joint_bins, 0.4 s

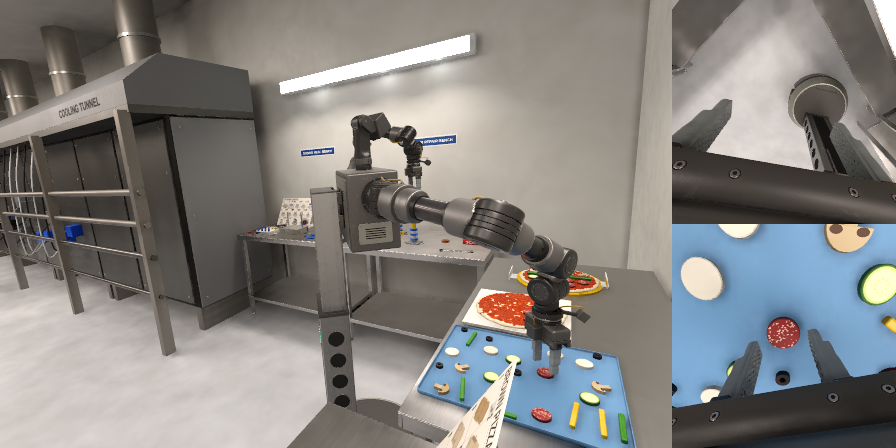R joints 85 71 -116 97 -60 -5 -65, 405 -536 40, 0 0 -100, 0 -100 0, 52. L joints -11 136 21 124 -65 38 147, 378 415 411, 0 0 -100, 0 -100 0, 110. Torso joints 846. Base. Camera -178 -1303 624, 8 98 -20, 99 -10 -8

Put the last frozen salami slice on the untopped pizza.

117 123 127 121 140 127 125 121 128 128 128 128 128 128 128 255 128 128 128 128
